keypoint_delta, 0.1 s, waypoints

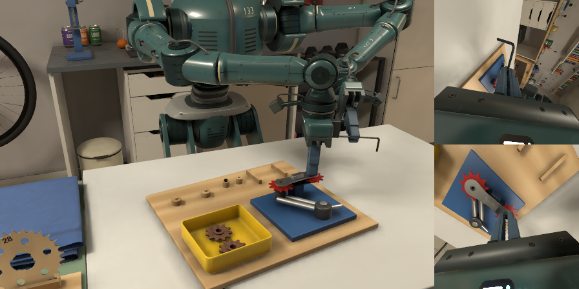R 199 385 733, 0 100 0, 11 0 99, 7. L 308 345 813, -8 49 -87, -4 -87 -49, 3. Base. Camera 1271, 0 41 91, 100 1 0

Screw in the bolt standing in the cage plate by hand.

R500500500501499507499499494 L500500500500504503500496499 B500500500
